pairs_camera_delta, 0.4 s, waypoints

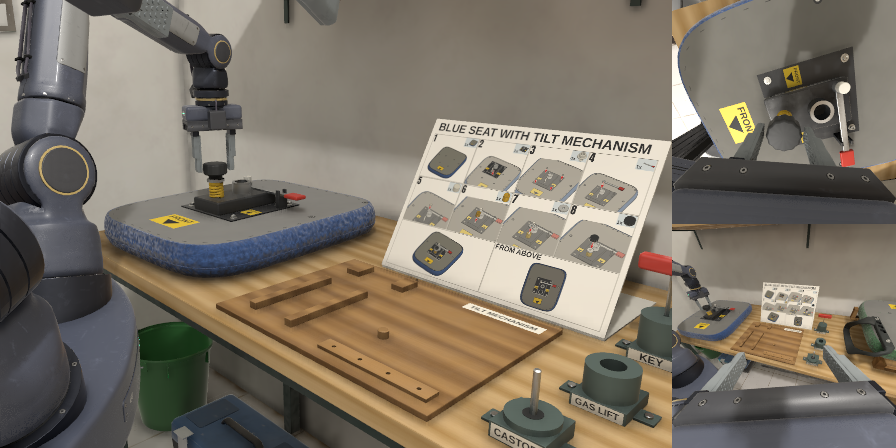R -62 -127 354, 43 17 89, 89 8 -45, 110. L -249 -121 1242, 0 96 28, 90 -12 42, 55. Base. Camera 391, 0 -96 -28

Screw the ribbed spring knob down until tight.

R: position x=+0 y=+0 z=+0 | L: position x=+1 y=+0 z=+0 rotation rx=+0.0 ry=-15.0 rz=-4.2
